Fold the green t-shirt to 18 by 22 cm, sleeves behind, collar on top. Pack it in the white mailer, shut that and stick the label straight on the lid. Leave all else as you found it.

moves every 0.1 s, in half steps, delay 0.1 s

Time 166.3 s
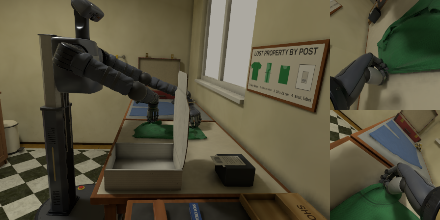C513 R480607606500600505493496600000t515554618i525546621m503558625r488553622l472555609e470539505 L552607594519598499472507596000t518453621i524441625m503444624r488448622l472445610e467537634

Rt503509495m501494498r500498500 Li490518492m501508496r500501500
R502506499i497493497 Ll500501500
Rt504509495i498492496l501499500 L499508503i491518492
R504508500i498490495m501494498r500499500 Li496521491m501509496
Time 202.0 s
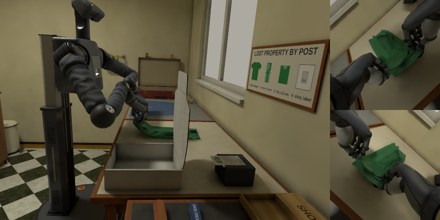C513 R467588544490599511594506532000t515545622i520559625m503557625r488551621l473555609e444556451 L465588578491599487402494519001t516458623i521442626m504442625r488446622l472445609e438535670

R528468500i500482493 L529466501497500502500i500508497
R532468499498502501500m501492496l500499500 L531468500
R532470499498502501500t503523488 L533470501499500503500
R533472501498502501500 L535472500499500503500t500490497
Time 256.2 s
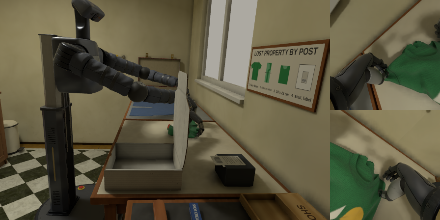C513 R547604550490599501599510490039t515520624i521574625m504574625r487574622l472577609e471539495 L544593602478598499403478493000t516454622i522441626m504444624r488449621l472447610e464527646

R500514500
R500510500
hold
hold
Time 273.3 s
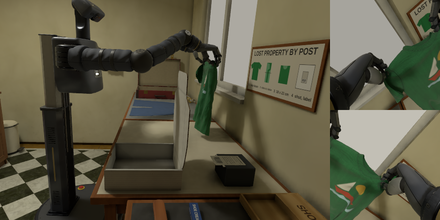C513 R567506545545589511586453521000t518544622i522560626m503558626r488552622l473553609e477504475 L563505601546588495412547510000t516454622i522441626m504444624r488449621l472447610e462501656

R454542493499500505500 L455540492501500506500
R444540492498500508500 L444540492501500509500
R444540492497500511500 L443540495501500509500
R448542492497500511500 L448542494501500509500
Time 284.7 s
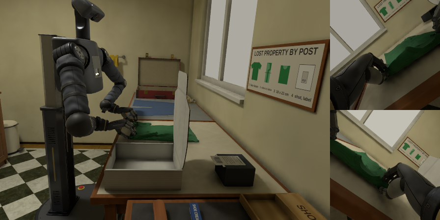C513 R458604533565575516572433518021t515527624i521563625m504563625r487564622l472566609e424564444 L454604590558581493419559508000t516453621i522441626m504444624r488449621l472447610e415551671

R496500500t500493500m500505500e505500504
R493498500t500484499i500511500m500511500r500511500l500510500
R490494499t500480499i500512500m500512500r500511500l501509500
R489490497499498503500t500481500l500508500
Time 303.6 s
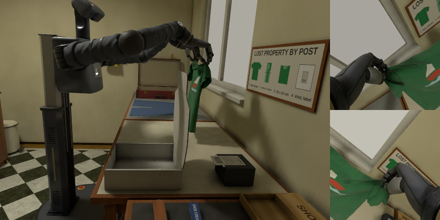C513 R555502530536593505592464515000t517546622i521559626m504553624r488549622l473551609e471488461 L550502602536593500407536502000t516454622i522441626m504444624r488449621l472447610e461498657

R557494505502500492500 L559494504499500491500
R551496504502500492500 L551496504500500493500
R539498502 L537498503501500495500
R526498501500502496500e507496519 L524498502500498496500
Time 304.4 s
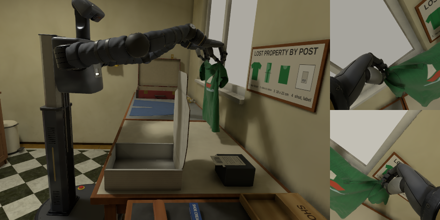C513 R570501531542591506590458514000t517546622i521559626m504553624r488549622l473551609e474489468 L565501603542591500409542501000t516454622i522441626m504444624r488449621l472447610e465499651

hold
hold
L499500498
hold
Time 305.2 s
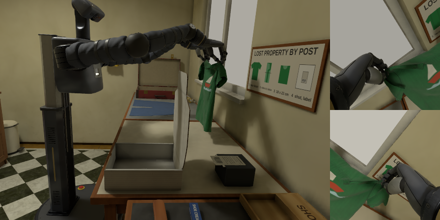C513 R570501531542591507589458514000t517546622i521559626m504553624r488549622l473551609e474489468 L565501603542591500409542501000t516454622i522441626m504444624r488449621l472447610e465499651

hold
hold
hold
hold
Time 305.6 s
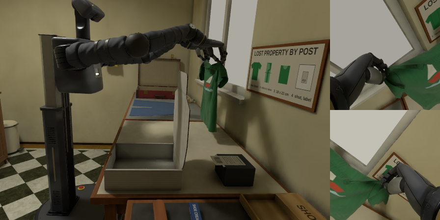C513 R570501531542591507589458514000t517546622i521559626m504553624r488549622l473551609e474489468 L565501603542591500409542501000t516454622i522441626m504444624r488449621l472447610e465499651

hold
hold
hold
hold
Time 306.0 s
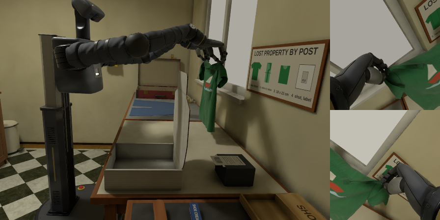C513 R570501531542591507589458514000t517546622i521559626m504553624r488549622l473551609e474489468 L565501603542591500409542501000t516454622i522441626m504444624r488449621l472447610e465499651

hold
hold
hold
R495508499 L496508500501502497500
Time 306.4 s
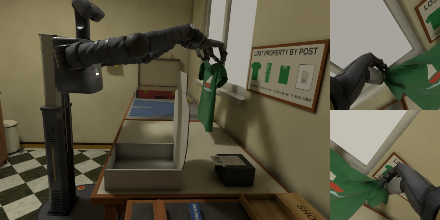C513 R570501531542591507589458514000t517546622i521559626m504553624r488549622l473551609e474489468 L565501603542591500409542501000t516454622i522441626m504444624r488449621l472447610e465499651

R492520498501500497500 L489520502500502496500
R485532498500500493500 L482532501499500494500
R475540497501500490500 L476538498498500489500e479522531
R462544495503500489500 L463544497500502488500
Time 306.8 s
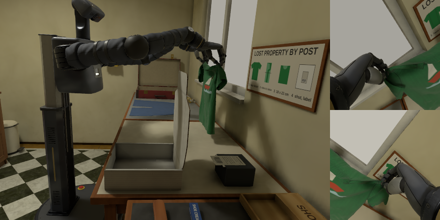C513 R569505531544589507588455514000t517546622i521559626m504553624r488549622l473551609e473492465 L563504603545589499411545502000t516454622i522441626m504444624r488449621l472447610e463502654

R452544494503500489500 L451544497500502488500
R446544493501500490500 L446544495500500488500
R445544494501498490500 L446542495500500488500
R446544495502498487500e481532460 L446544495500500488500
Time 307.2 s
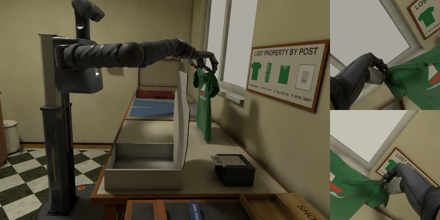C513 R558515530553585508584447514000t517546622i521559626m504553624r488549622l473551609e468501453 L553515602554584499416554502000t516453622i522441626m504444624r488449621l472447610e455511664

R448544494503500486500 L446546495500500488500
R448544494502500487500 L446546495499500487500
R448546494502500487500 L449546496499500487500
R448546494502500487500 L449544496499500487500
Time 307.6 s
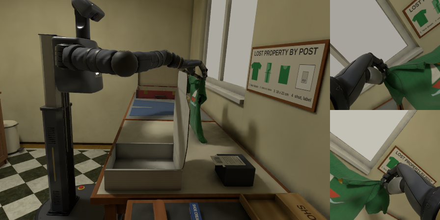C513 R546525528561579510578438513000t517546622i521559626m504553624r488549622l473551609e464510446 L541525601562578498422562502000t516453622i522441626m504444624r488449621l472447610e447518670

R448546494502500487500e478534476 L449544496500500488500
R448544494503500489500 L449544496501500490500e470522516
R448544494502500492500 L448546494501500490500e472520512
R449544496501500495500 L449546496500500493500
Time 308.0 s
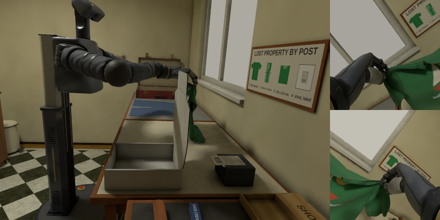C513 R535534527568572511572431512000t517546622i521559626m504553624r488549622l473551609e459518441 L530534600569572499428569502000t516453621i522441626m504444624r488449621l472447610e440523673

R450546495500500496500 L450544495500500496500
R450546495500500496500 L450546495501500497500
R449544493 L450546495501500497500
R449546493501500497500e480526491 L449546496
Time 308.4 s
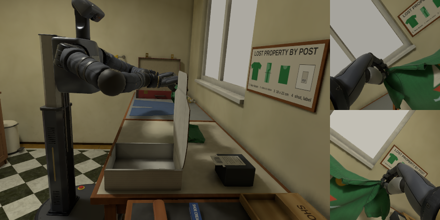C513 R525543527571570511569429512000t517546622i521559626m504553624r488549622l473551609e455523439 L520543599572570498430572502000t516453621i522441626m504444624r488449621l472447610e435527675

R450546495 L449546496499500498500
R450546495501500497500 L450544495498500497500
R450546495 L450546495501500497500
R449546496 L450546495e480516502
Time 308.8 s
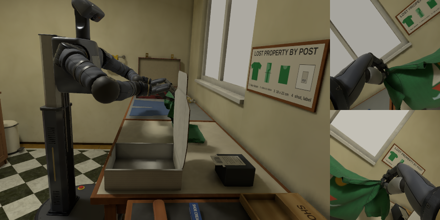C513 R513554525572568512567427511000t517546622i521559626m504553624r488549622l473551609e449532436 L508554598573568498432573501000t516453621i522441626m504444624r488449621l472447610e428533676

R449544496499500498500 L450546495e482514501
R450544495 L450544495499500498500e479518501
R450544495502500499500 L449544496e478520499
R448542494 L449542496
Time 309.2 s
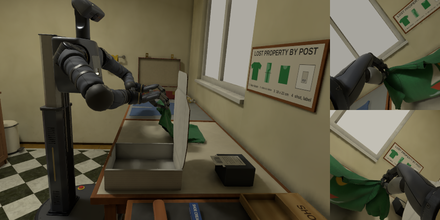C513 R503563524573568512567426511000t517546622i521559626m504553624r488549622l473551609e446536436 L498563597574567498433574501000t516453621i522441626m504444624r488449621l472447610e425536676

R448542494e480524498 L449542496
R448542494e481522500 L448542494
R448540494e479524501 L448542494
R446540495498500501500 L448540494
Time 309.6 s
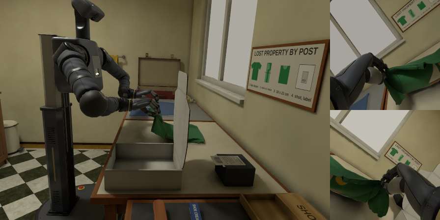C513 R492572523573567512566426511000t517546622i521559626m504553624r488549622l473551609e441542435 L487572596574567498433574501000t516453621i522441626m504444624r488449621l472447610e420540676

R446538495 L446538495
R445538494499500503500 L444538496501500502500
R445538494 L446538495500500504500
R450532495499500503500e482516501 L450532495
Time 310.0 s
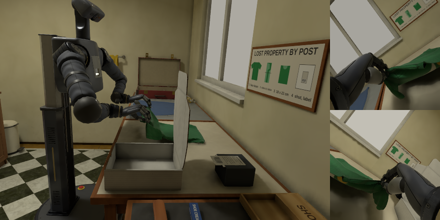C513 R480580522572568512567427511000t517546622i521559626m504553624r488549622l473551609e435547435 L475581595574567498433574502000t516453621i522441626m504444624r488449621l472447610e415545675

R457528495499500503500 L457528495499500503500
R468522498499500503500 L468522498
R478514499 L477514497501500502500e498506497
R487506498 L489506497501500502500
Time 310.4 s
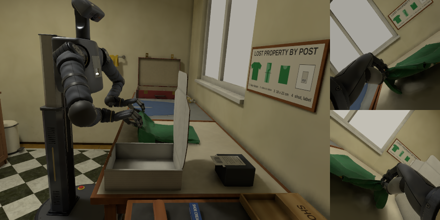C513 R470586521571569512568428511000t517546622i521559626m504553624r488549622l473551609e431551435 L465587595572569498431572501000t516453621i522441626m504444624r488449621l472447610e411548673

L497502499
hold
hold
hold
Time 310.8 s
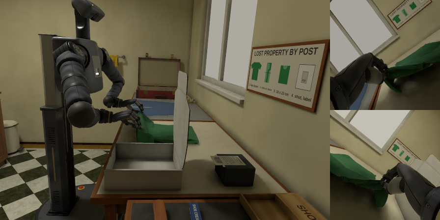C513 R468587521571570511569428512000t517546622i521559626m504553624r488549622l473551609e430551435 L464588594572569498431572501000t516453621i522441626m504444624r488449621l472447610e411549673

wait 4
R501504502 L502502499
R500508504 L501506497
R500512507 L500512496
R499514510501502502500 L499514494
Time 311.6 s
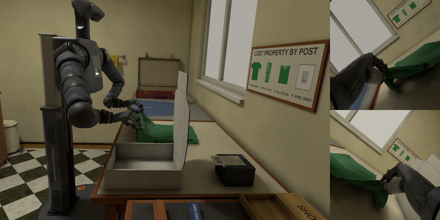C513 R469589521571570511569428512000t517546622i521559626m504553624r488549622l473551609e430552436 L464589594572569498431572502000t516453621i522441626m504444624r488449621l472447610e411549673

R500518512 L500518493501500502500
R499522510499500503500 L501520495500498504500
R500522507498500504500 L501520497
R499522505500500504500e506508510 L501520497499500503500
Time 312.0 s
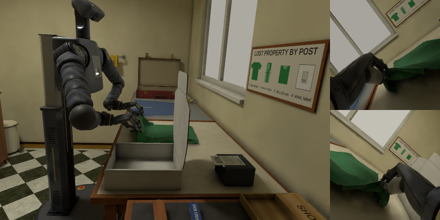C513 R469593524570571511570429511000t517546622i521559626m504553624r488549622l473551609e430555438 L464593593571571499429571501000t516453621i522441626m504444624r488449621l472447610e412552671

R499522503500500504500 L499522498500500504500
R498520501499500505500 L499522498500500507500
R496520500498500508500 L496522500501500509500
R493522500499500510500 L494522501501500509500
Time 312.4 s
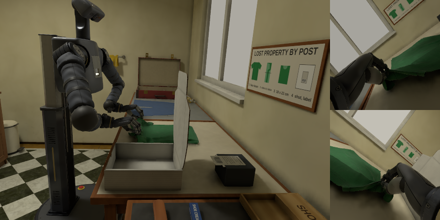C513 R468598524566574510573433511000t517546622i521559626m504553624r488549622l473551609e431556440 L463598593567574499426567501000t516453621i522441626m504444624r488449621l472447610e412553670

R492520498498500513500 L491520501500500512500
R491518496498500513500 L491518501501500513500
R489516493498500513500 L490514503501500513500
R488516491498500513500 L490512506500500512500e504490507
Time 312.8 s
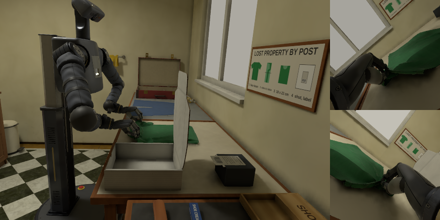C513 R466603523559580509579440512000t517546622i521559626m504553624r488549622l473551609e430556439 L461603593560580500420560501000t516453622i522441626m504444624r488449621l472447610e411553670

R488512491497500511500 L489510509500500512500
R488510491499500510500 L491508508499500510500
R490506492498500508500 L492506507500500507500
R493504492499500505500 L495502503500500504500
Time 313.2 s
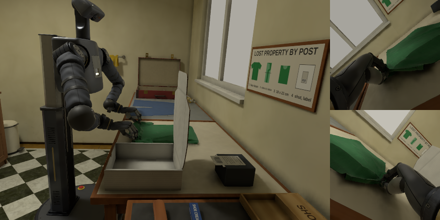C513 R463605522553584509583446513000t517546622i521559626m504553624r488549622l473551609e429555438 L459604594555584499416555501000t516453622i522441626m504444624r488449621l472447610e411551671

L497500502500500504500
hold
L500500500500500500500
hold
hold
